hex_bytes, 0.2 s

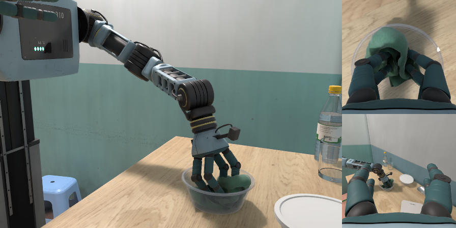R -169 -67 446, 93 7 36, 37 -11 -92, 112, tips 19 -66 131, 19 66 131, -19 66 131, -19 -66 131. L 117 313 638, 27 91 -31, -76 0 -66, 31, tips 19 24 131, 19 -24 131, -19 -23 131, -19 24 131. Camera 352, 0 22 98, 100 -1 0

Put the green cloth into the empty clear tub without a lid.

8008008008008008000008008008008008008008008008008008008008647F970C800800800B6E800800800800800800800800800800800800
